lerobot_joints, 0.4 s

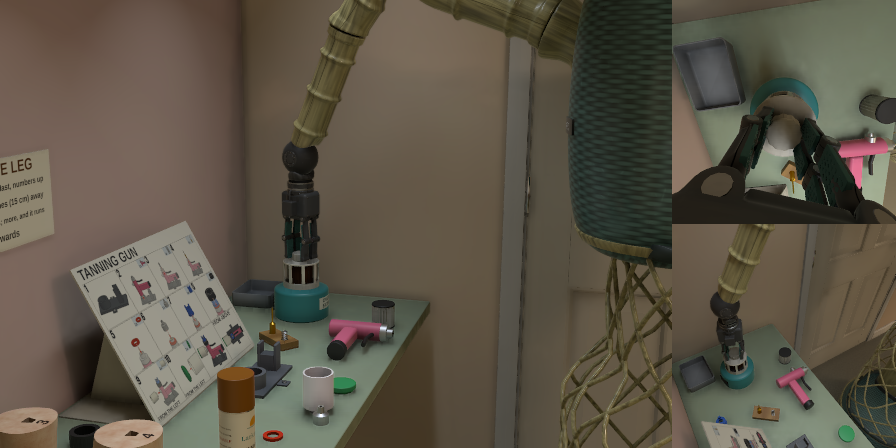R joints 116 18 -13 90 9 -25 96, 735 -506 164, 0 -1 -100, -81 59 -1, 39. Torso joints 846. Camera 471 1517 658, 9 -97 -21, -100 -9 0
{"j1.pos": 115.6, "j2.pos": 18.2, "j3.pos": -12.8, "j4.pos": 89.6, "j5.pos": 8.7, "j6.pos": -24.7, "j7.pos": 96.2, "grip.pos": 35, "t1.pos": 845.9}

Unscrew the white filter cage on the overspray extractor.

{"j1.pos": 115.2, "j2.pos": 18.8, "j3.pos": -12.1, "j4.pos": 89.3, "j5.pos": 7.1, "j6.pos": -24.4, "j7.pos": 93.4, "grip.pos": 27, "t1.pos": 845.5}
